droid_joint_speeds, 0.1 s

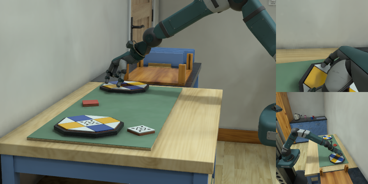R joints -1 30 92 14 38, 731 43 43, 20 37 -91, 88 -48 0, 41, tips 15 8 124, 15 85 126, 7 44 74. Torso joints 475. Camera -49 1632 408, 38 -90 -22, -92 -39 2

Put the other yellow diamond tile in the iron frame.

[0.16, -0.26, 0.44, -0.28, 0.22, 0.73, 0.001, 0.054, 0.000, 0.000, -0.051, 0.000, 0.000, 0.000, 0.000, 0.000]
